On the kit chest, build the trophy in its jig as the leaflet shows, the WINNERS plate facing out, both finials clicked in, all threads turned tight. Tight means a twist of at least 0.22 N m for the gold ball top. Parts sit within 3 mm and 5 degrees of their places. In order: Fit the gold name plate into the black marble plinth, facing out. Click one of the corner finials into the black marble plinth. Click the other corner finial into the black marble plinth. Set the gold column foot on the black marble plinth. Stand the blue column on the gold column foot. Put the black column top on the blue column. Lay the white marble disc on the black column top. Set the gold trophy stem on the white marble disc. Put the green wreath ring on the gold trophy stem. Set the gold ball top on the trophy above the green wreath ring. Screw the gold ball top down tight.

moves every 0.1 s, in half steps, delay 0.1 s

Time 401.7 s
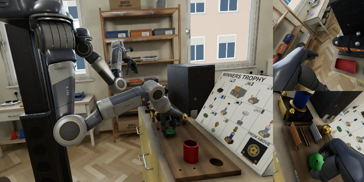C511 R534576412500600500574500567030t515516624i515578625m506543570r490540562l479539556e448547364 L492523553500600500436500423096t515512623i521394624m504394625r487393622l472396602e468537499

R499416522500492500500m500500497r500500497l500500498e556476465
R497414544500486500500m500500497r500500497l500500498e574466466
R498420562500480500500e586460477
R497430578500474500500m500500497r500501498l500501498
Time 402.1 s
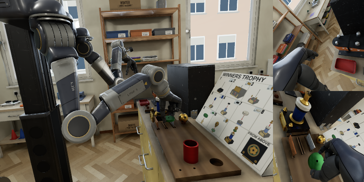C511 R534560419500600499569500573030t515516624i515578625m506543567r491540559l479540554e463541358 L492522553500600500436500423096t515512623i521394624m504394625r487393622l472396602e468537499

R497438586502472500500
R497440588502472500500
R497440588500472500500m500501498r499501499l500501499
R497440588500472500500
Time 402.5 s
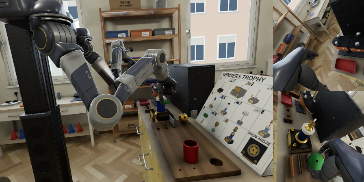C511 R533546438500600499552501586030t515516624i515578625m506543565r491541558l479541552e483530363 L492523553500600500436500423096t515512623i521394624m504394625r487393622l472396602e468537499

R497440586502472500500
R497440584502472500500t500514498m500501499r500501499l500501499e565440550
R497444582502474498500e557440554
R498464570502478498500
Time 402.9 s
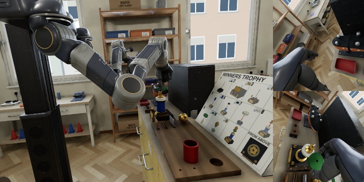C511 R533532458500600499532501595031t515516624i515578625m506545563r490542557l478542551e498517374 L492523553500600500436500423096t515512623i521394624m504394625r487393622l472396602e468537499

R497486554500482500500
R496508530500490500500
R497524510502496500500
R498520500
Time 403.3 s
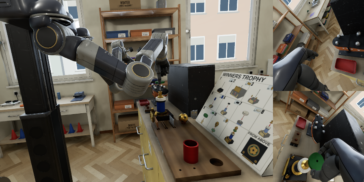C511 R533531468500600499521501598031t514516624i515578625m506545563r490542556l478542551e500515380 L492523553500600500436499423096t515512623i521394624m504394625r487393622l472396602e468537499

hold
R498500498500500498500
hold
hold
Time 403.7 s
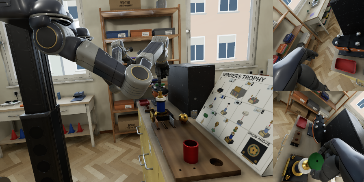C511 R533533468500600500521500598031t514516624i515578625m506545563r490542556l478542551e499516380 L492523553500600500436500423096t515512623i521394624m504394625r487393622l472396602e468537499

R498504498500500502500
R498508498500500504500
R498510498
R498508498
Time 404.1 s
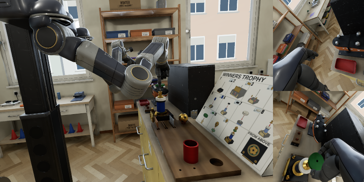C511 R533535468498600499521501598031t514516624i515578625m506545563r490542556l478542551e499516380 L492523553500600500436499423096t515512623i521394624m504394625r487393622l472396602e468537499

R498508498
R498508498
R498506498
hold
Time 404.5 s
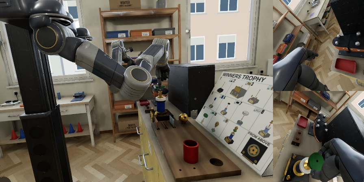C511 R533537468498600500521501598031t514516624i515578625m506545563r490542556l478542551e498517380 L492523553500600500436499423096t515512623i521394624m504394625r487393622l472396602e468537499

hold
hold
R496510500
R496520500t501510499i501490499r500501500
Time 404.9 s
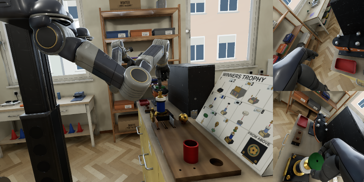C511 R533538468498600500521501598031t514516624i515578625m506545563r490542556l478542551e498518380 L492523553500600500436499423096t515512623i521394624m504394625r487393622l472396602e468537499

R498520498t500503500i500497500
R498514498t500499500i500501500r500499500
Rt500498500i500502500r500499500
Rt500497500i500503500
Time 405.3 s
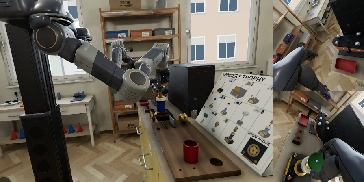C511 R533541468498600499521501598034t514514624i515580625m506545563r490542556l478542551e497519380 L492523553500600500436499423096t515512623i521394624m504394625r487393622l472396602e468537499

R498498498t500496500i500504500
Rm500500501
Rm500499505r500498503l500499501
R498490498t501499500m500499506r500499506l501498505
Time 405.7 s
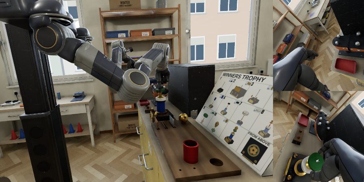C511 R533541468498600500521501598039t514511624i515583625m506545564r490541557l478542551e497519380 L492523553500600500436500423096t515512623i521394624m504394625r487393622l472396602e468537499

R498474498m500500506l500498504
R506452496m500500506r500500504l501498506
R520434495m500499505l500499504
R526438494m500499504r500500502l501499504
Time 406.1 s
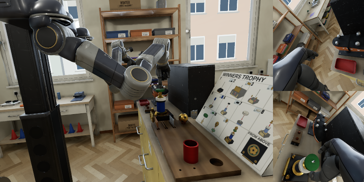C511 R536532468499600500521501598039t515510624i515584625m506544572r490540563l479539557e500514381 L492523553500600500436500423096t515512623i521394624m504394625r487393622l472396602e468537499

R522456493r500500502l500500502e522462505
R514474495r500500502
Rr500500502
hold
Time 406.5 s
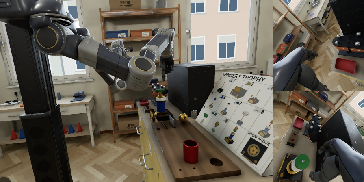C511 R539525467498600500521501598039t515510624i515584625m506543574r490540565l479539559e503509382 L492523553500600500436499424096t515512623i521394624m504394625r487393622l472396602e468537499

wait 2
Rt500499500i501502500m500500501
Rt500494501i503508501m499501514
Rt500486501i505513501m498515537
Rt500481499i506515500m499547548
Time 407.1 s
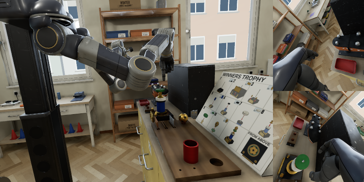C511 R539525467498600500521501598044t515507625i516589626m506543582r490540566l479539559e503509382 L492523553500600500436500423096t515512623i521394624m504394625r487393622l472396602e468537499

Rt500484498i507514498m501559537
Rm502544515
Rm502525501
hold
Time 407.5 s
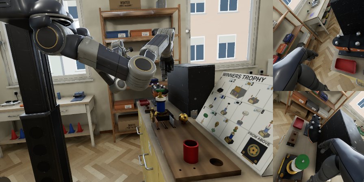C511 R539525467498600500521501598096t515488623i524605625m506599626r490540566l479539559e503509382 L492523553500600500436500423096t515512623i521394624m504394625r487393622l472396602e468537499

Ri500499500m500501500
R500506492t500508501i500488501m500488500
R507516482500502500500t500511501i500485501m500488500
R516532467500506500500t500514501i500487500m500488500
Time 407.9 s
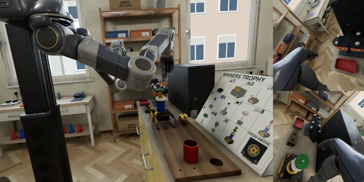C511 R540527466498600499521501598091t515492624i524598625m507598625r490540566l479539559e502510381 L492523553500600500436499423096t515512623i521394624m504394625r487393622l472396602e468537499

R527550452500510498500t500512500i500490500m500489500
R534562442500512498500t500511500i500495500m500495500
R534568438500512498500t500506500i500496500m500495500
R536570436500514498500t500504500m500499500
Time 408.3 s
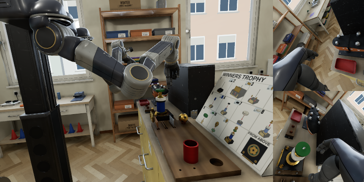C511 R546538456499600500528501596065t515507624i524586625m506587625r490540566l479539559e497518373 L492523553500600500436499424096t515512623i521394624m504394625r487393622l472396602e468537499

R536570436500514498500t500507500i500496500m500496500r500500498l500500499
R534568438500512498500t500502500i500498500m500499500r499500500l501500500
R532566444500510498500t500499500i499500500m500499500r500500501e477520479
R523556459500508500500t500497500i500501500l500500501e483514487
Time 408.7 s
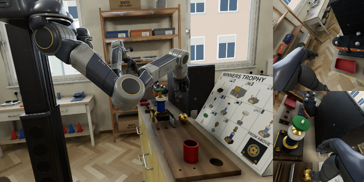C511 R555554442500600500537500593057t515512624i524583625m506584625r490540565l479539559e490525368 L492523553500600500436500423096t515512623i521394624m504394625r487393622l472396602e468537499

R509542479e488510495
R502524492500502498500
R498508498
hold
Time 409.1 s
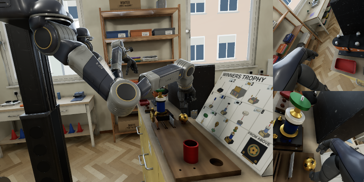C511 R557562438500600500540500592060t515509624i524584625m506585625r490540566l478539560e488526367 L492523553500600500436500424096t515512623i521394624m504394625r487393622l472396602e468537499

hold
hold
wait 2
R498498502
hold
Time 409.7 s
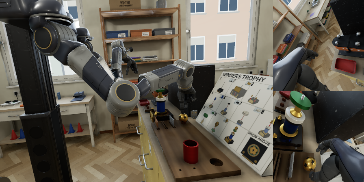C511 R557562438500600500540500592060t515509624i524584625m506585625r490540566l478539560e488526367 L492523553500600500436500424096t515512623i521394624m504394625r487393622l472396602e468537499

hold
R498500498
R498514498
R496530498500500502500
R496540498
